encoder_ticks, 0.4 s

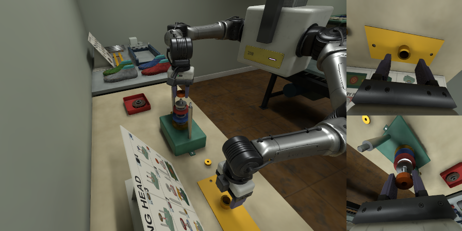R joints 91 12 -87 77 91 -93 -164, 578 -2 243, 0 0 -100, 75 -66 0, 36. L joints 67 39 -71 65 73 -86 12, 639 349 76, 0 0 -100, 20 98 0, 58. Torso joints 309. Base. Camera 908 492 572, -40 -69 -60, -85 52 -4
3086,2189,1055,2927,3079,987,188,36,2816,2496,1239,2785,2878,1065,2182,58,309,0,0,2048

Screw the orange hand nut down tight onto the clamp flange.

3085,2188,1055,2925,3076,990,186,0,2816,2494,1240,2782,2875,1066,2188,58,309,0,0,2048
